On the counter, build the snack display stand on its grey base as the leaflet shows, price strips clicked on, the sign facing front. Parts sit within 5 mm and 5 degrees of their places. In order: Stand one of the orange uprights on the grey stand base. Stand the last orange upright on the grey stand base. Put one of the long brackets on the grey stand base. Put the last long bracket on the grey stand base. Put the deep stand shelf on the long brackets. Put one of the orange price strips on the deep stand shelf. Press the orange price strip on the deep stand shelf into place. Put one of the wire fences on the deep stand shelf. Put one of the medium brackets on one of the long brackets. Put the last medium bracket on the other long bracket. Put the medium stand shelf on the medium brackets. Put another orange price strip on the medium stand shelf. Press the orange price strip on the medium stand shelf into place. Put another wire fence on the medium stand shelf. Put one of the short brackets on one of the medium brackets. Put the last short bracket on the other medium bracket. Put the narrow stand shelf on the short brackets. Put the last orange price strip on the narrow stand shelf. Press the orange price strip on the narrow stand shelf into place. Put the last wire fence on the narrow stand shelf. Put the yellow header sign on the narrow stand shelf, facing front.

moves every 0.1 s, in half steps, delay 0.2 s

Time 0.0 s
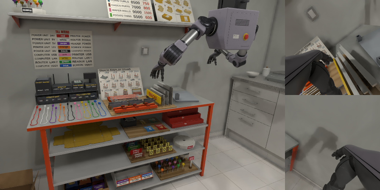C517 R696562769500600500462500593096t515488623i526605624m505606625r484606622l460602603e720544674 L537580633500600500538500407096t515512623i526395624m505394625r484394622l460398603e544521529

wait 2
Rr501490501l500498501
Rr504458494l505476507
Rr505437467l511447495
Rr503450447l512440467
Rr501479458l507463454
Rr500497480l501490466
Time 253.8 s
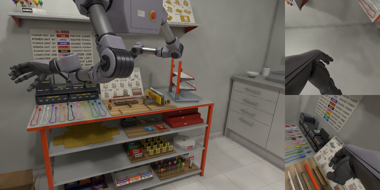C517 R466563639492600498425495566014t515533624i522562625m505562625r489540566l473538560e558518581 L372549442443551436580521445096t515512623i526395624m505394625r484394622l460398603e478520405

R511572489500526497500
R509586483500530497500
R506596477500534494500
R499598476500536494500
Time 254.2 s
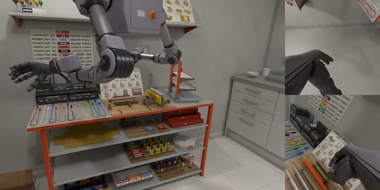C517 R468576638492600498437497577014t515533624i522562625m505562625r489540566l473538560e553528571 L372549442443551436580521445096t515512623i526395624m505394625r484394622l460398603e478520405

R494598475499536493500
R493592476499536493500
R493580482500534494500
R494562486500530494500
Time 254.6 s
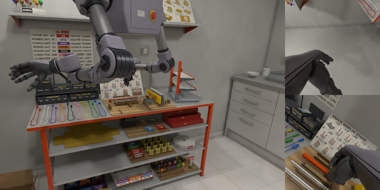C517 R468596633496600498458500591014t515533624i522562625m505562625r489540566l473538560e539539554 L372549442443551436580521445096t515512623i526395624m505394625r484394622l460398603e478520405

R497546489500526494500
R497532494500520497500
R500526494501516499500
hold
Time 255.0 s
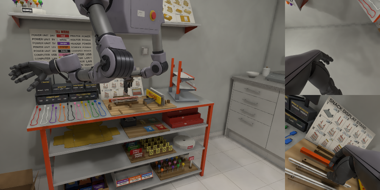C517 R467609630499600498478502597014t515533624i522562625m505562625r489540566l473538560e527543547 L372549442443551436580521445096t515512623i526395624m505394625r484394622l460398603e478520405

R501504499
hold
hold
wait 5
R501502501
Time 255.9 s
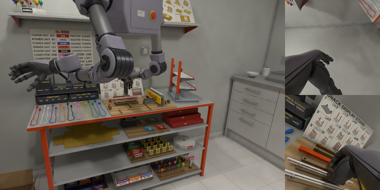C517 R467611629500600499483501598014t515533624i522562625m505562625r489540566l473538560e525543546 L372549442443551436580521444096t515512623i526395624m505394625r484394622l460398603e478520405

hold
R501500501
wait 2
R499514501501502501500
R497528503506502503500
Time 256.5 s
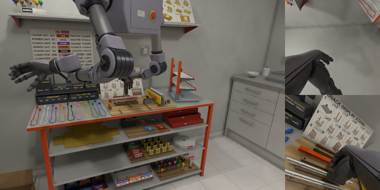C517 R468611629500600499483501598014t515533624i522562625m505562625r489540566l473538560e525543546 L372549442443551436580521444096t515512623i526395624m505394625r484394622l460398603e478520405

R497536500
R499536499
R500534500
R500528500
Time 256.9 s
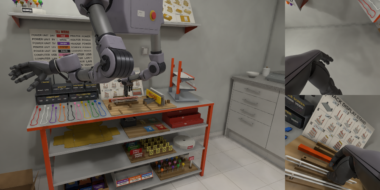C517 R467617630498600501483498599014t515533624i522562625m505562625r489540566l473538560e523543546 L372549442443551436580521444096t515512623i526395624m505394625r484394622l460398603e478520405

R500518500
hold
hold
Rt500502500i500498500m500498500
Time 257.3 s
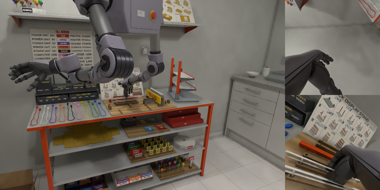C517 R467622630498600501483498599014t515533624i522562625m505562625r489540566l473538560e521543547 L372549442443551436580521445096t515512623i526395624m505394625r484394622l460398603e478520405

R501500499t500505500i499495500m500495500
Ri499494500
Rt500504500i499494500m500495500
Rt500504500i499494500m500495500
Rt500504500i500495500m500495500
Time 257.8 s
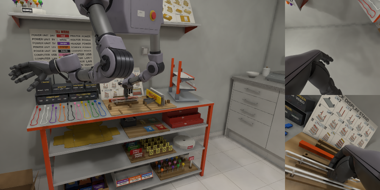C517 R467622630498600501483498599005t515537624i521557626m505557625r489540566l473538560e521543547 L372549442443551436580521444096t515512623i526395624m505394625r484394622l460398603e478520405

Rt500504500m500496500
R500500497t500502499i500497499m500499499
Rt501506498i500495498m500497498r500500498l500500498
R500500497t501506498m500497499r500500497l500500497
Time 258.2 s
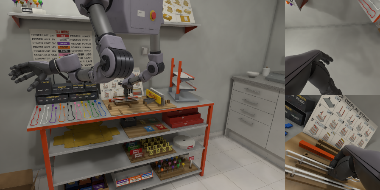C517 R467622630498600501483498599000t515540625i521552626m505551625r489540566l473538560e521543547 L372549442443551436580521444096t515512623i526395624m505394625r484394622l460398603e478520405

R500500497r500500497
Ri500495499r500500497l500500498
Rr500500497l500500498
Rl500500498
